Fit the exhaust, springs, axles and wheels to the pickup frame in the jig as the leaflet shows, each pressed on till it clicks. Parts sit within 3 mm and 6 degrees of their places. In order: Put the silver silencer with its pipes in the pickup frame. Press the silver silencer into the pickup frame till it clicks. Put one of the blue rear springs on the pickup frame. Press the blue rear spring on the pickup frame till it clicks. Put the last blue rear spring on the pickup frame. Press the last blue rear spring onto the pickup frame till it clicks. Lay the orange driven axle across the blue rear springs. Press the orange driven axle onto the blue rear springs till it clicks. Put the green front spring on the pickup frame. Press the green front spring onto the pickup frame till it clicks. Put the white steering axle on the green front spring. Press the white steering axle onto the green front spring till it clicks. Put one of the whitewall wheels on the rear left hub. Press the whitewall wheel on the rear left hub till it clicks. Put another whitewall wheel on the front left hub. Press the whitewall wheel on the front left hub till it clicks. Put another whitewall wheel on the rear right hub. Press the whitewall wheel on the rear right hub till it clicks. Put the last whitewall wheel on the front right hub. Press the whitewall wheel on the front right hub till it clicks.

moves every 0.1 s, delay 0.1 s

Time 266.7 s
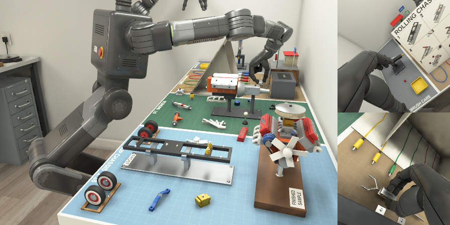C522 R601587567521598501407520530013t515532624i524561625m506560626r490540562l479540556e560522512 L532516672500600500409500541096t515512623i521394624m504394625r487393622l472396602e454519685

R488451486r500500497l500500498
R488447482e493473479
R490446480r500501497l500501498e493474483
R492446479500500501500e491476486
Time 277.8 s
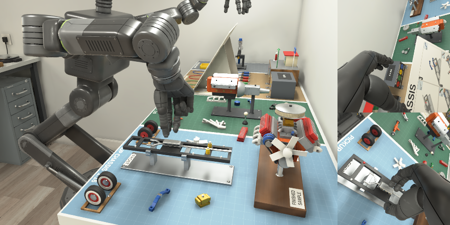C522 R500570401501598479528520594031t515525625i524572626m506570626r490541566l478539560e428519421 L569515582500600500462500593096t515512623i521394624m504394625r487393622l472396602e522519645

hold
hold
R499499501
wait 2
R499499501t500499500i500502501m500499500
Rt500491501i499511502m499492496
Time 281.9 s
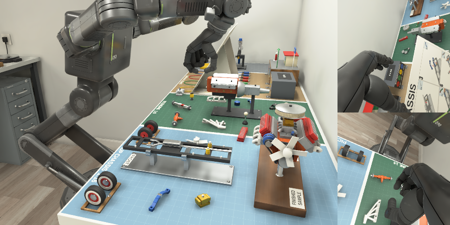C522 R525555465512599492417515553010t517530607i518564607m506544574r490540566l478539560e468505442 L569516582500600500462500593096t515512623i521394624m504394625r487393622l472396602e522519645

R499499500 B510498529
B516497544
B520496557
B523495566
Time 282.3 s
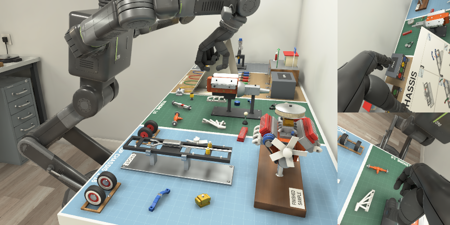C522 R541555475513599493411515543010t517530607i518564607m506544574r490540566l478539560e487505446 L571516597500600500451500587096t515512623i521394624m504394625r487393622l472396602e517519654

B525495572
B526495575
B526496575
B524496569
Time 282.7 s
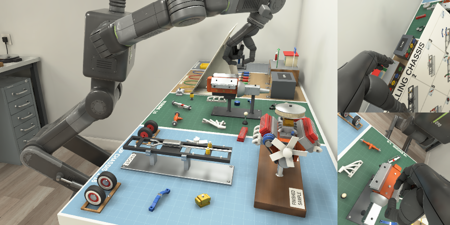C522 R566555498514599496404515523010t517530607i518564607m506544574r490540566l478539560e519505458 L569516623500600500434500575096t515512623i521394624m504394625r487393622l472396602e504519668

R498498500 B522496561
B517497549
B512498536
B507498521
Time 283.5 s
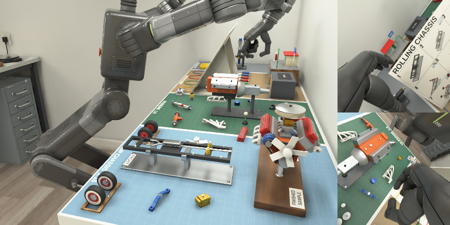C522 R581555519515599499401515507010t517530607i518564607m506544574r490540566l478539560e541504472 L564515643500600500423500563096t515512623i521394624m504394625r487393622l472396602e493519676

hold
hold
hold
hold
R498509501500500501500
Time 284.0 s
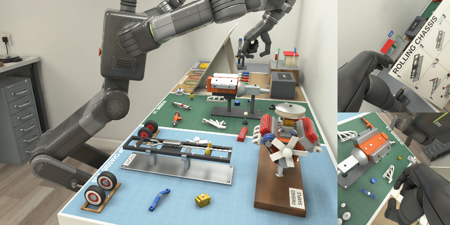C522 R581555519515599499401515507010t517530607i518564607m506544574r490540566l478539560e542505472 L564516643500600500423500563096t515512623i521394624m504394625r487393622l472396602e493519676

R498522503500500502500
R497536504500500504500
R497543505501500505500
R496547506501500506500
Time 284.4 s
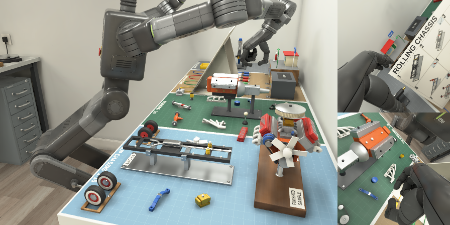C522 R580568521510600499401510507010t517530607i518564607m506544574r490540566l478539560e544511473 L564516643500600500423500563096t515512623i521394624m504394625r487393622l472396602e493519676

R496545507501499506500
R496542506501499506500
R497536505501500504500
R498528503500500503500e505515509
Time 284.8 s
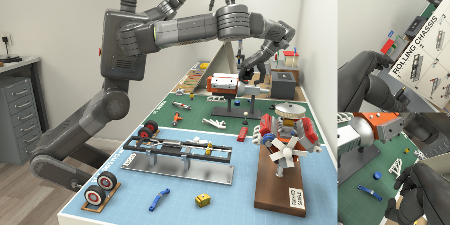C522 R579586524501600500400501507010t517530607i518564607m506544574r490540566l478539560e548521477 L564516643500600500423500563096t515512623i521394624m504394625r487393622l472396602e493519676

R498519502e504508508
R498510501
R498503500501500500500
hold
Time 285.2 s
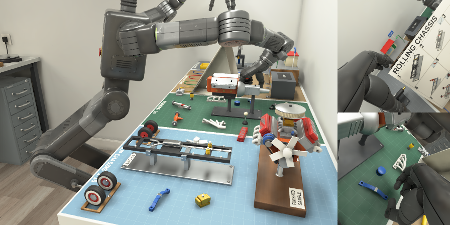C522 R578592524500600499400500506010t517530607i518564607m506544574r490540566l478539560e549523478 L564516643500600500423500563096t515512623i521394624m504394625r487393622l472396602e493519676

hold
R499507500
R499514500
R499517499
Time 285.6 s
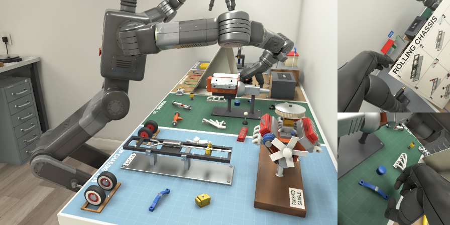C522 R578595524500600500400500506010t517530607i518564607m506544574r490540566l478539560e549525478 L564516643500600500423500563096t515512623i521394624m504394625r487393622l472396602e493519676

R499514499
R499510499
R499506500500500500500t500503500i500498501
R499503500t500505500i500495501
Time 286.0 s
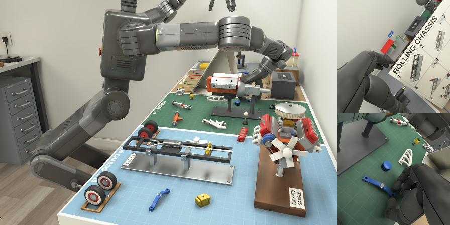C522 R578600524500600500400500506009t517530607i518564608m506544574r490540566l478539560e549528479 L564516643500600500423500563096t515512623i521394624m504394625r487393622l472396602e493519676

R499502500i500495500
Ri501494500
Ri501494500
Rt500501500
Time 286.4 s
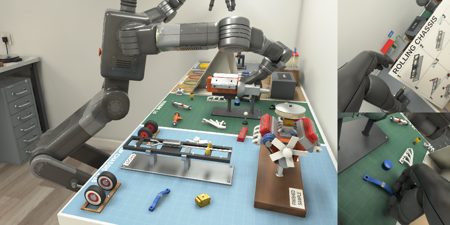C522 R578600524500600500400500506002t517534607i518558608m506544574r490540566l478539560e549528479 L564516643500600500423500563096t515512623i521394624m504394625r487393622l472396602e493519676

Rt500502500i500495500
R500499499t501500499i500499499
R500496499t501502497i501497497m500499498r500500498l500500498
R499492499t501505496i501495496m500500497r500500497l501500497
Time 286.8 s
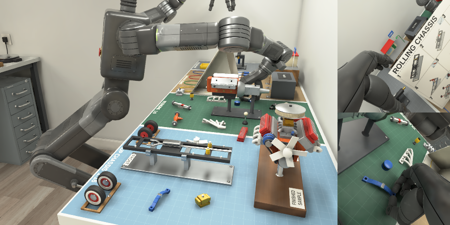C522 R578600524500600500400500506000t518534606i519555608m506544574r490540565l478539559e549528479 L564516643500600500423500563096t515512623i521394624m504394625r487393622l472396602e493519676

R499486500m500500497
R499480500500498500500t500506498i501494498m500500497r500500497l501501497
R499473499500489500500m500500497r500500497
R499468499500479500500m500500497l500500498
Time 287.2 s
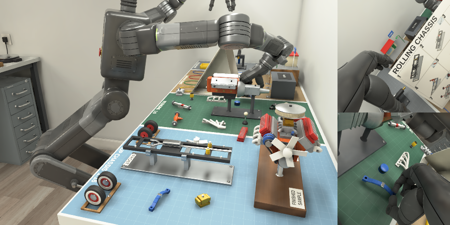C522 R578592524500600500400500500000t517535606i519555608m506544570r490540562l479540555e549524479 L564516643500600500423500563096t515512623i521394624m504394625r487393622l472396602e493519676

R500466499500470500500m500500497r500500497l500500498
R500467498500465500500e500478516
R500469495499463500500m500500497r500501497l500501498e498472516
R500472493499464500500e496472512
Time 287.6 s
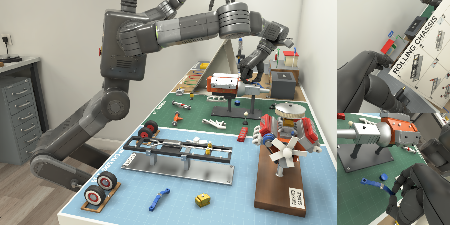C522 R579579523500600500411500455000t517535606i519555608m506544566r490540559l479540553e548515484 L564516643500600500423500563096t515512623i521394624m504394625r487393622l472396602e493519676

R501474491500463500500m500500497r500501498l500501498e493469508
R502476489500463500500e491472502
R503477487500463500500e491478495
R503479485500464500500m500501499r500501499l500501499e490482489
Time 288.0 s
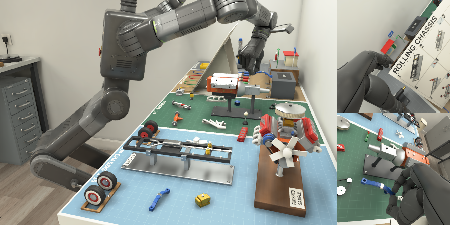C522 R580569519500600500446500416000t517535606i519555608m506544564r490541557l478541551e545503484 L564516643500600500423500563096t515512623i521394624m504394625r487393622l472396602e493519676

R504479483500464500500e486477486
R503481481500463500500e484477483
R503480481500464500500e482481477
R504480479500464500500
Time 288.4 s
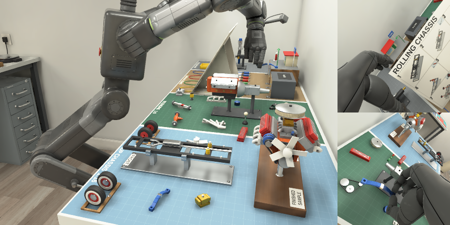C522 R581561512500600500495500400000t517535606i519555608m506545563r490542556l478542551e538494476 L564516643500600500423500563096t515512623i521394624m504394625r487393622l472396602e493519676

R505480478500467500500
R505481479500471500500
R503484481499478500500
R502487485499484500500
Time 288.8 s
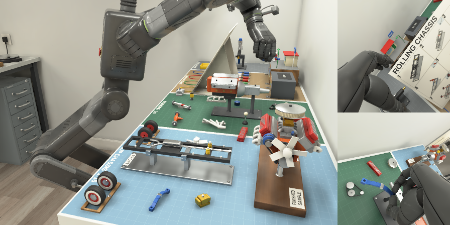C522 R584554504500600500536500407000t517535606i519555608m506545563r490542556l478542551e531493463 L564516643500600500423500563096t515512623i521394624m504394625r487393622l472396602e493519676

R501492491500492500500
hold
R499499500500500500500
hold
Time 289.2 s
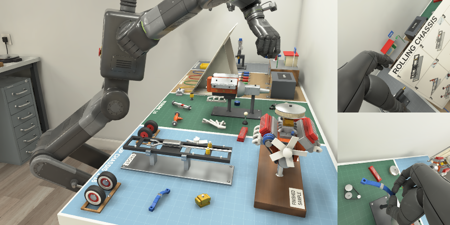C522 R584552501500600500543500410000t517535606i519555608m506545563r490542556l478542551e529493460 L564516643500600500423500563096t515512623i521394624m504394625r487393622l472396602e493519676

R499499500
hold
B500499497
B499498489
B497495477
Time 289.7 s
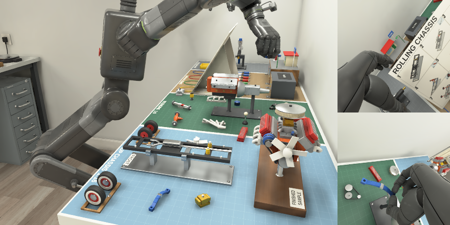C522 R584552501500600500543500410000t517535606i519555608m506545563r490542556l478542551e528493459 L565516643500600500423500564096t515512623i521394624m504394625r487393622l472396602e494519675

B495493465
B493490454
B492488444
B491486435
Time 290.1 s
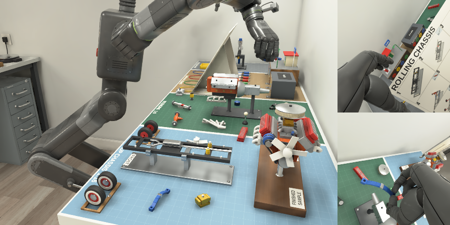C522 R576552482500600500532500405000t517535606i519555608m506545563r490542556l478542551e513493445 L572516625500600500430500572096t515512623i521394624m504394625r487393622l472396602e508519664

B490485428
B489484424
B489484420
Rt502505498i501494496r499501500 B489484419
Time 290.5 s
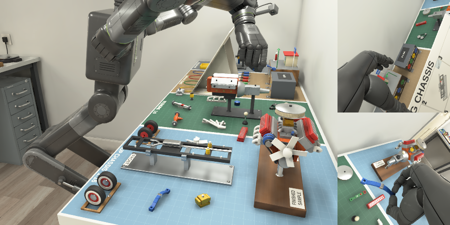C522 R555552449500600500512500401000t517535606i519555608m506545563r490542556l478542551e486493425 L582516589500600500447500585096t515512623i521394624m504394625r487393622l472396602e527519640

B488484418
B489484423
B490485428
B491486434
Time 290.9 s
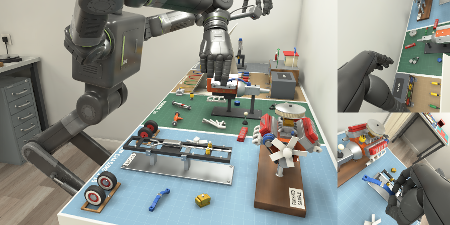C522 R529552422500600500491500400000t518535606i519555608m506545563r490543556l478542551e460493414 L583516554500600500466500594096t515512623i521394624m504394625r487393622l472396602e539519619

B491488441
B493490451
B495492463
B497494474
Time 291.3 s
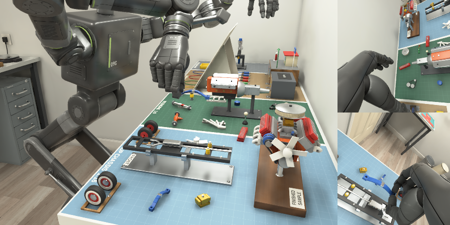C522 R500552402500600500473500404000t519535606i519555608m506545563r490543556l478542551e429493407 L578515522500600500484500599096t515512623i521394624m504394625r487393622l472396602e547519592

B498497487
hold
hold
hold
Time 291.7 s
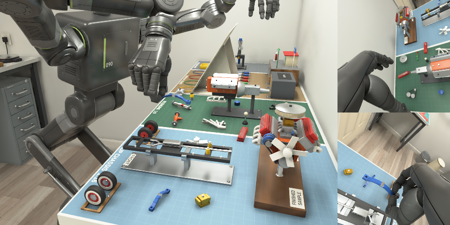C522 R494552399500600500470500405000t519535606i519555608m506545563r490543556l478542551e426493407 L577516516500600500487500599096t515512623i521394624m504394625r487393622l472396602e548519589

hold
hold
R506511499499501500500
R514524497497501499500
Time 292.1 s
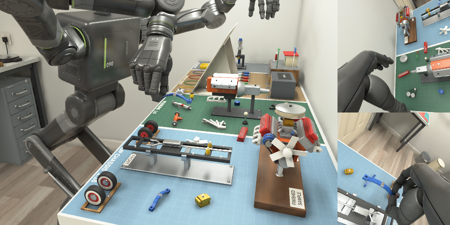C522 R495552399500600500470500405000t519535606i519555608m506545563r490543556l478542551e427493407 L577516516500600500487500599096t515512623i521394624m504394625r487393622l472396602e548519589

R523538495495502499500
R528545494494503499500
R528545495494503499500
R524540496494503499500t500505498
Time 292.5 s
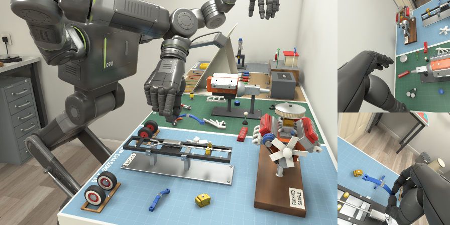C522 R505569397500600493466494406000t519535606i519555608m506545563r490543556l478542551e442500408 L577516516500600500487500599096t515512623i521394624m504394625r487393622l472396602e548519589

R517530497496502499500
R512521498497501499500
R506509498
hold
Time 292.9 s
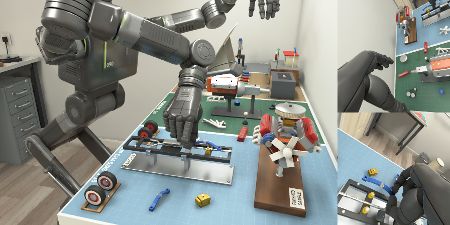C522 R512581395500599488464489407000t518535606i519555608m506545563r490543556l478542551e450506410 L577516516500600500487500599096t515512623i521394624m504394625r487393622l472396602e547519589

R499499500
hold
hold
R499500500502497499500
R499501499504494499500
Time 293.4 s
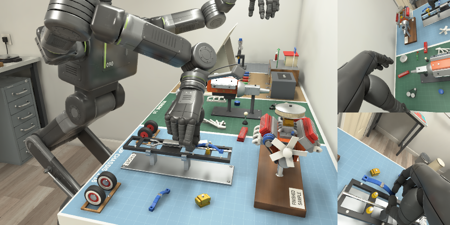C522 R513581395501599488464489407000t518535606i519555608m506545563r490543556l478542551e449506409 L577516516500600500487500599096t515512623i521394624m504394625r487393622l472396602e547519589

R498501498504493499500e488506491
R498501499504494499500
R498502499503496499500
R499502499
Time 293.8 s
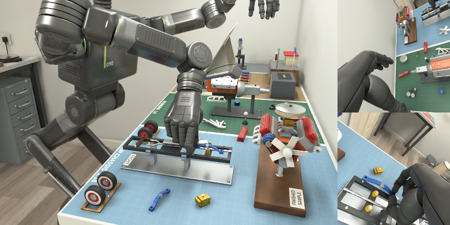C522 R512582395503600494472495404000t518535606i519555608m506545563r490543556l478542551e445508406 L577515516500600500487500599096t515512623i521394624m504394625r487393622l472396602e547519589

R499503500
R499503501
R499502501
R499502500
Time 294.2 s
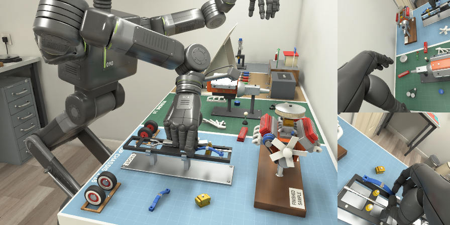C522 R512584395504600494473496404000t518535606i519555608m506545563r490543556l478542551e445508406 L577516516500600500487500599096t515512623i521394624m504394625r487393622l472396602e547519589

R499502500
R499502500
R499501500
hold
